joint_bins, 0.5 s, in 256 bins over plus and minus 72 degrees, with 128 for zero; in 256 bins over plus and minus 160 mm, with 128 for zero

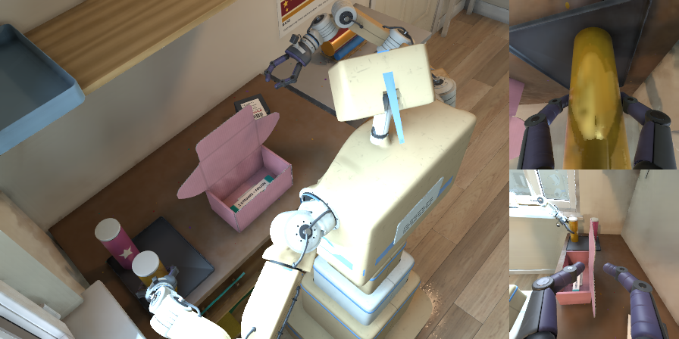R joints 79 38 -46 87 -67 27 151, 469 -87 369, 9 93 -36, 100 -8 4, 28, tips 0 -23 146, 0 22 146. L joints 131 121 -129 107 -47 -1 -26, 355 556 112, 73 -12 -67, 17 99 0, 64, tips 0 42 146, 0 -39 146. Torso joints 466. Base. Camera -313 601 1259, 51 -36 -79, -69 -72 -12

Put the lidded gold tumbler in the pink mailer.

128 128 128 128 128 128 128 56 128 128 128 128 128 128 124 119 146 138 111 127 158 100 128 128 128 128 128 128 128 128 128 128
